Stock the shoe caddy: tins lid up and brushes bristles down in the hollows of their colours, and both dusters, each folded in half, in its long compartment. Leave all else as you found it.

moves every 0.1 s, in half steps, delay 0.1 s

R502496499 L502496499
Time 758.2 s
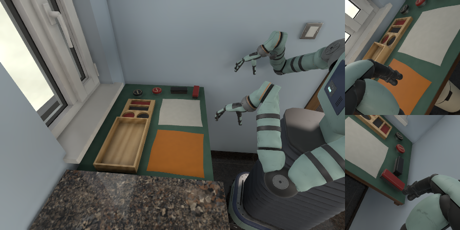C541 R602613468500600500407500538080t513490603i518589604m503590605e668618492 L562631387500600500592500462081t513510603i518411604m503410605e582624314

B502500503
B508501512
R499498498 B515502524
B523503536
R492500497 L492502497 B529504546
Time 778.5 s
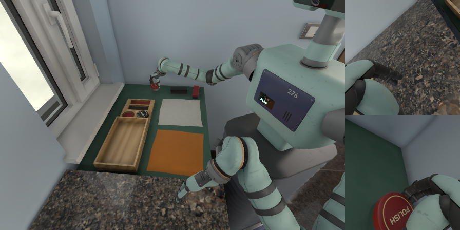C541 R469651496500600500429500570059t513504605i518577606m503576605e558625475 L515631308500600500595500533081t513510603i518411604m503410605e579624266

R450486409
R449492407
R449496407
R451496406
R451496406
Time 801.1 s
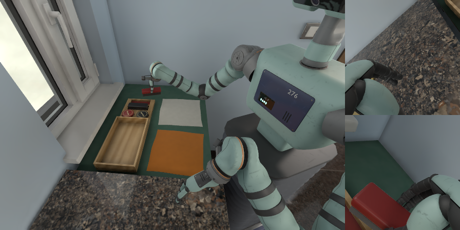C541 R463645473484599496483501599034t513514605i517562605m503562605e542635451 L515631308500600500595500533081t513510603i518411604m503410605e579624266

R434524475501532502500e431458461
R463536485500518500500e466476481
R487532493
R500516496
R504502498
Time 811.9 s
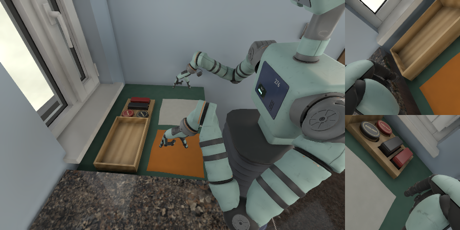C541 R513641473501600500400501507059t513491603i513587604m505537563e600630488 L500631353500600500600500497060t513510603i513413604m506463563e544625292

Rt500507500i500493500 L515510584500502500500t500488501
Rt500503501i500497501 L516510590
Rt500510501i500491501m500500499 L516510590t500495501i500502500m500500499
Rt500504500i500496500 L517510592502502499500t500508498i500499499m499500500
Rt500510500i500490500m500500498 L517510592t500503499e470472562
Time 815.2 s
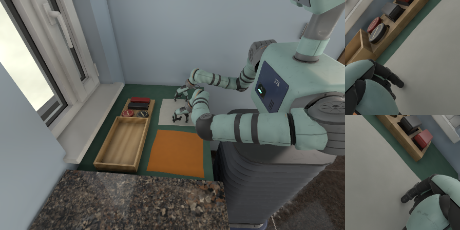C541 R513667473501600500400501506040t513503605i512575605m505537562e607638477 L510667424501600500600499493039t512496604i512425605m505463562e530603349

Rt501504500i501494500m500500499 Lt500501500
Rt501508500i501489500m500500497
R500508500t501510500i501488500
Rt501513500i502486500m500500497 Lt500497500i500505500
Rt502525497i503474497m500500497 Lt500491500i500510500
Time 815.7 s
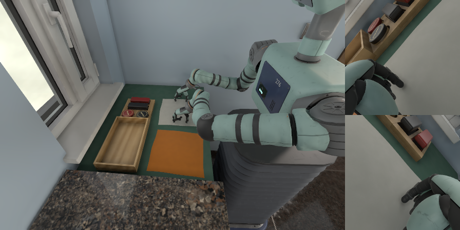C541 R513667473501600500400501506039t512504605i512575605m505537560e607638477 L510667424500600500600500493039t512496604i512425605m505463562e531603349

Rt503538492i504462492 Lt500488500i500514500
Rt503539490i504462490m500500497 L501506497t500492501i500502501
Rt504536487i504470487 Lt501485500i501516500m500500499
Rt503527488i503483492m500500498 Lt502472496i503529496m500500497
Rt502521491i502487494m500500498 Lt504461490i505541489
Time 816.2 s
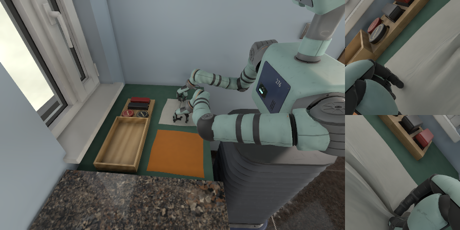C541 R514667473501600500400501506000t514530601i515543600m505537556e607638477 L511667424500600500600500493036t512493605i512426605m505463562e530603349

Rt502517494i502490497m500500498 Lt503463488i505538487m500500497
Rt501513496i501494498m500500498 Lt503470487i504528487m500500497
Rt500507498i498498500m500501498 Lt502479491i502517493
Rt500503500i496501501 Lt502483493i502514494m500500497
Rt501501501i498502502 Lt501486495i501511496
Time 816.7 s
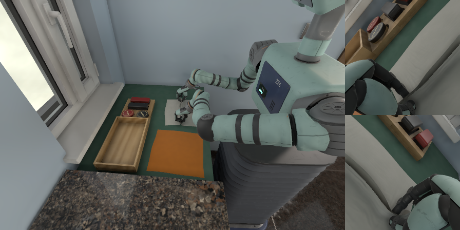C541 R514667473501600500400501506000t513532602i516544602m505537553e607638477 L511667423501600500600499493000t514468601i516455601m505463558e531603349

Rt501499501i499502501 Lt501490497i501508498m500500497
Rt500499501i499503501m500499502 Lt501494499i501504500
Rt500498501i499503501m500499503 Lt500497500i499502501m500500498
Rt500497502i499504502m500499504 Lt500499501i499500501m500499498
Rt500498501i499503501m500500504 Lt500498500i500501500m500499500
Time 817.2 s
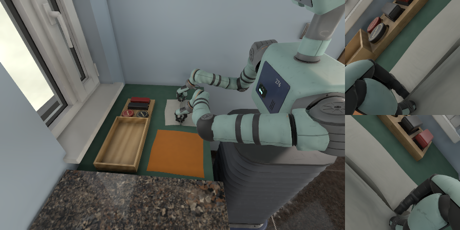C541 R513667473501600500400501506000t513531602i514546603m505537554e607638477 L510667424501600500600499493000t513468602i515454603m505463554e531603349

Rt501502500i500499500 Lt501493498i501506498
Rt501507498i501494498m500500499 Lt501491497i501508497
Rt501508498i501493498 Lm500500499
hold
Rm500500498
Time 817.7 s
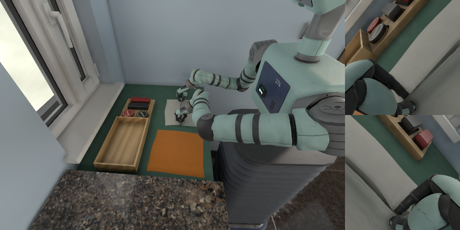C541 R513667473501600500400501506000t513532603i514545603m505537556e607638477 L510667424501600500600499493000t513468603i514454603m505462553e531603349

Rt501509497i501493497m500500498
R500504500 L499504498
R500502500m500501498 L499500498
R500498500 L501496497
R500492500 L501490497
R500480500 L501480497
R502470499 L501470497
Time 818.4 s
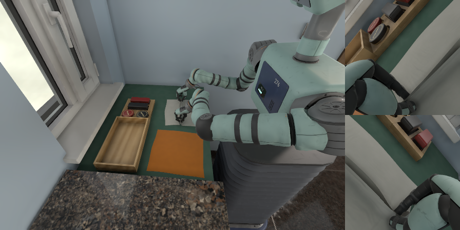C541 R513666474501600500400501506000t513532603i514545603m505538553e607638478 L510666424501600500600499493000t513468603i514454604m506462553e530603349

R503464496 L503464496
R503462496 L503462496e487470502
R501468497 L501470497e487462506
R502476499 L502478499e492472506
L502486499e496486504
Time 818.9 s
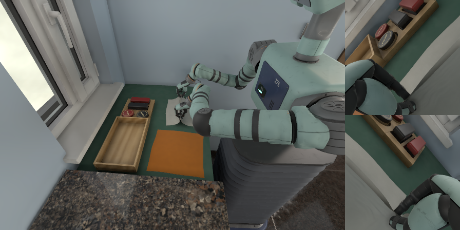C541 R513658473501600500400501507000t513532603i514545603m505538553e605636480 L510658424501600500600499493000t513468603i514454604m506462553e527596349

hold
hold
hold
R497478490 L497480490
R492458479 L492458479
R486438471 L488440470
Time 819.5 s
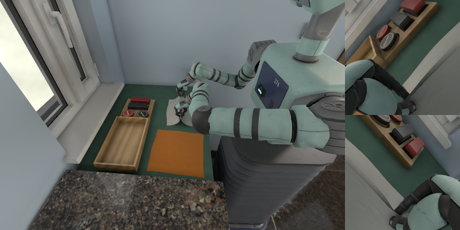C541 R513655473501600500400501507000t513532603i514545603m505538553e604636482 L510655423501600500600499493000t513468603i514454604m506462553e526594348

R482426464 L482430464501500502500
R480426456501500502500e437488509 L479428457
R478434451 L476434452
R471454441499500503500 L470454439498500501500
R463472431 L464474428499500503500
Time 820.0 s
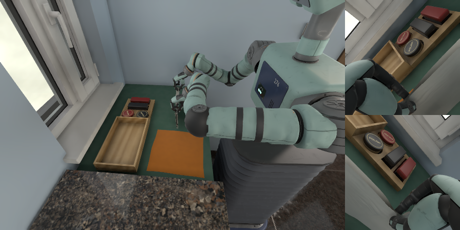C541 R507638463500600501400500507000t513532603i514545603m505538553e589633485 L504638413500600501600500493000t513468603i514454604m506462553e519584337

R462486423 L463488425499500503500
R461494421499502503500e437510453 L460496424
R462498423e443510448 L460498424
R462496423499500503500e445506449 L462498423499500503500
R463496425 L462498423
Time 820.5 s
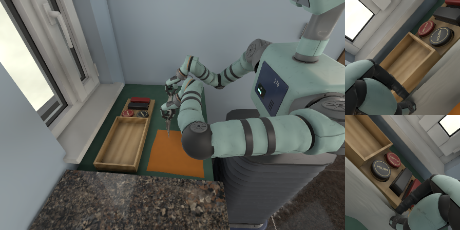C541 R496635443498600500400498508000t513532603i514545603m505538553e570633475 L493635393499600501600501492000t513468603i514454604m506462553e517582316

R463496425499500503500 L462498423499500503500
R462496423500500504500 L462498423
R462498423 L460496424499500503500
R463498425 L460498424
R460498428499500503500 L458498429500500504500e518492446
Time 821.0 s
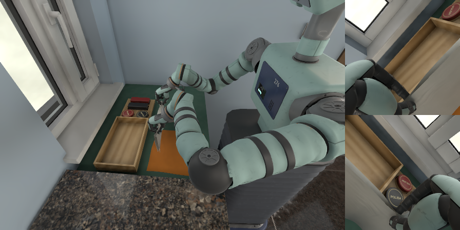C541 R484635422496600501400496508000t513532603i514545603m505538553e556632461 L481635372496600500600504492000t513468603i514454604m506462553e520582297

R451500442500500504500 L450500440
R443504457500500504500 L442504455500500504500
R437508478499500507500 L437508478500500504500
R436510498499500507500 L437510495500498504500
R436512507499500507500 L437512504501500506500
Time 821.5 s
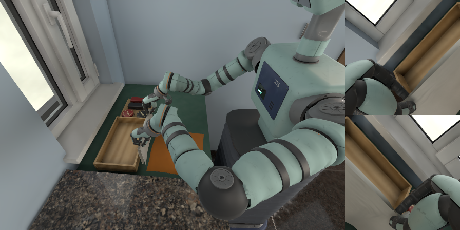C541 R469636407494600501401493508000t513532603i514545603m505538553e545626451 L466637357493600500599507492000t513468603i514454604m506462553e523582288

R440516510 L441516507501500506500
R445522510498500505500 L445522507501500506500
R450528507499500507500e481476503 L451528504501500506500
R454532507499500507500 L455532504501500506500
R460534509499500507500 L461534506501500506500
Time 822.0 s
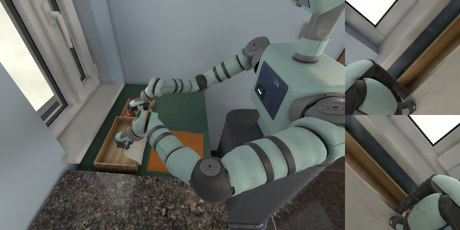C541 R453643408489599501401489508000t513532603i514545603m505538553e538619450 L449643358489599501599511492000t513468603i514454604m506462553e521587297

R462536508i501492497 L465536506
R463536507500500504500 L465536506500500504500
R465538506500500504500 L464536504501500506500
R465536506498500505500 L467536505501500506500
R468532507498500505500 L469532504
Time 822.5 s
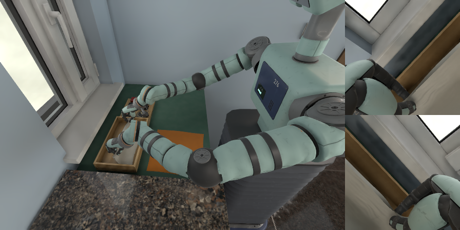C541 R441653409485599502401485508000t513532603i514545604m505538553e534615446 L437653359485599501599515492000t513468603i514454604m506462553e520593308

R474526506500500504500 L475526504500498504500
R487516506 L488514504
R497502504 L499502503
hold
hold
